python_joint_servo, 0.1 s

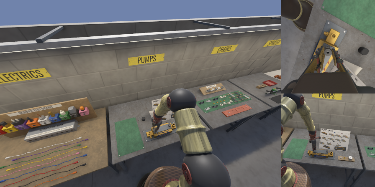R joints -9 20 43 94 0 22 -130, 522 77 121, 0 0 -100, 66 75 0, 27. Torso joints 415. Base. Camera 61 198 1058, 72 5 -69, 7 -100 0
arm.servo_j([-0.155, 0.356, 0.744, 1.649, -0.005, 0.391, -2.267])
arm.gripper.move(0.027)
torso.move(0.415)
base.move(0.000, 0.000, 0.000)

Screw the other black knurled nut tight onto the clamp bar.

arm.servo_j([-0.155, 0.365, 0.748, 1.644, -0.005, 0.382, -2.267])
arm.gripper.move(0.000)
